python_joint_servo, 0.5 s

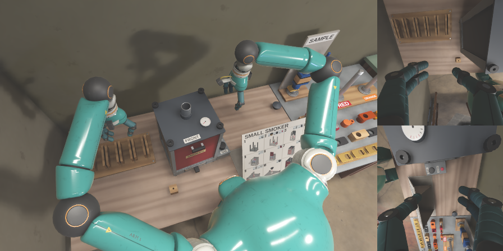R joints 119 77 -72 106 116 -102 78, 423 -220 396, 0 0 -100, 95 -32 0, 72, tips 0 -45 146, 12 44 147, -12 44 147. L joints 130 65 -89 79 -64 102 -73, 518 225 421, -1 2 -100, -44 -90 -1, 46, tips 0 32 146, 12 -31 147, -12 -31 147. Torso joints 452. Base. Camera 82 246 1109, 41 -30 -86, -58 -82 1
right.servo_j([2.085, 1.341, -1.253, 1.858, 2.030, -1.786, 1.369])
right.gripper.move(0.072)
right.move_thumb(0.000, -0.045, 0.146)
right.move_index(0.012, 0.044, 0.147)
right.move_middle(-0.012, 0.044, 0.147)
left.servo_j([2.264, 1.131, -1.549, 1.379, -1.121, 1.783, -1.282])
left.gripper.move(0.046)
left.move_thumb(0.000, 0.032, 0.146)
left.move_index(0.012, -0.031, 0.147)
left.move_middle(-0.012, -0.031, 0.147)
torso.move(0.452)
base.move(0.000, 0.000, 0.000)

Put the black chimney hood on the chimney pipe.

right.servo_j([1.972, 1.481, -1.260, 1.930, 1.971, -1.727, 1.256])
right.gripper.move(0.073)
right.move_thumb(0.000, -0.046, 0.146)
left.move_thumb(0.000, 0.033, 0.146)
left.move_index(0.012, -0.030, 0.147)
left.move_middle(-0.012, -0.030, 0.147)
